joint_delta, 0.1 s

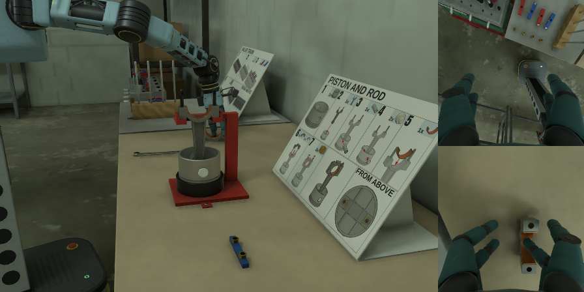R joints 85 40 -118 60 91 -55 148, 596 -364 34, 16 -13 -98, -56 -83 1, 78, tips 19 -28 131, 19 66 131, -19 29 132, -19 -28 131. L joints 146 72 -114 107 -65 113 -53, 378 346 421, 0 0 -100, 0 -100 0, 112, tips 19 66 131, 19 -66 131, -19 -66 131, -19 66 131. Torso joints 740. Base. Camera -95 -1455 416, 50 80 -33, 85 -53 0

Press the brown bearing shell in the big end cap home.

R523516489530501502511500t500500500m500502499r500500500 L502502501502501502501500 B500500500
